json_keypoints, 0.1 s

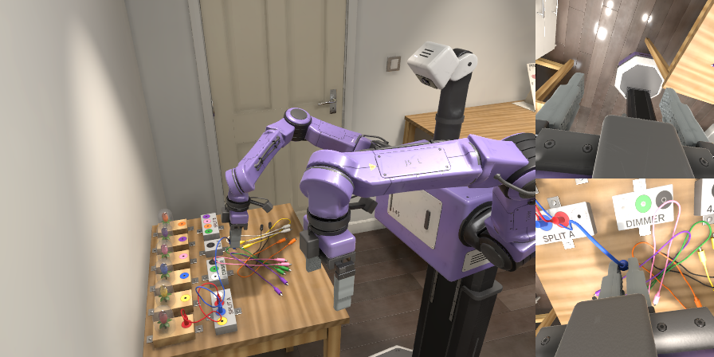R 577 -231 155, 17 -2 -98, -15 -99 0, 10. L 531 249 382, 0 0 -100, 0 -100 0, 94. Base. Camera 798 718 882, -30 -83 -47, -93 36 -6
{"right": {"points": [556.9, -228.4, 273.1, 579.7, -216.4, 154.9, 575.3, -246.3, 154.9]}, "left": {"points": [530.3, 249.0, 501.7, 530.5, 192.0, 381.7, 530.6, 306.0, 381.6]}, "base": [0.0, 0.0, 0.000]}

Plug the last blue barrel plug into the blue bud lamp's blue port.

{"right": {"points": [598.9, -252.8, 267.1, 642.9, -248.8, 155.1, 639.9, -268.8, 155.1]}, "left": {"points": [530.6, 249.0, 501.6, 530.7, 192.0, 381.6, 531.0, 306.0, 381.5]}}
